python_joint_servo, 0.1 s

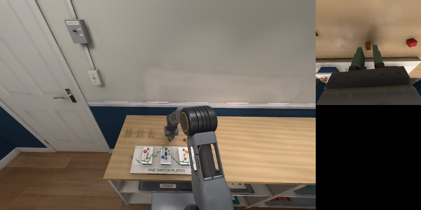R joints -9 39 101 0 40 1, 521 74 48, -1 0 -100, 14 -99 0, 24. Torso joints 488. Base. Camera 27 167 730, 80 0 -60, 1 -100 0
arm.servo_j([-0.157, 0.685, 1.765, 0.008, 0.699, 0.011])
arm.gripper.move(0.024)
torso.move(0.488)
base.move(0.000, 0.000, 0.000)

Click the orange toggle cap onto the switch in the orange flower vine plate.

arm.servo_j([-0.156, 0.700, 1.770, 0.006, 0.670, 0.002])
